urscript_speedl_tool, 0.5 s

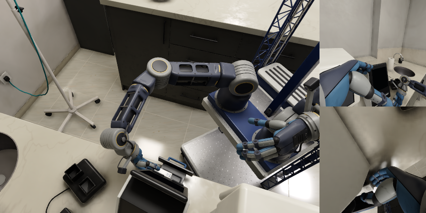R -3 782 253, 91 32 -28, -29 95 14, 36, tips 12 15 104, 18 64 105, 3 64 105, -10 64 102. L 214 429 225, -76 54 36, 52 19 83, 81, tips 13 10 103, 18 -89 104, 3 -89 105, -11 -90 102. Camera 1722, 1 82 57, 100 -2 0

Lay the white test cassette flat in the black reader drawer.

speedl(in_tool([-0.006, -0.037, -0.030, -0.03, 0.21, 0.00]), a=5) # right
rq_move(104) # right
set_thumb([0.000, 0.000, 0.000]) # right
set_index([0.000, 0.000, 0.000]) # right
set_middle([0.000, 0.000, 0.000]) # right
set_ring([0.000, 0.000, 0.000]) # right
speedl(in_tool([0.000, 0.000, 0.000, 0.00, 0.00, 0.00]), a=5) # left
rq_move(0) # left
set_thumb([0.000, 0.000, 0.000]) # left
set_index([0.000, 0.000, 0.000]) # left
set_middle([0.000, 0.000, 0.000]) # left
set_ring([0.000, 0.000, 0.000]) # left
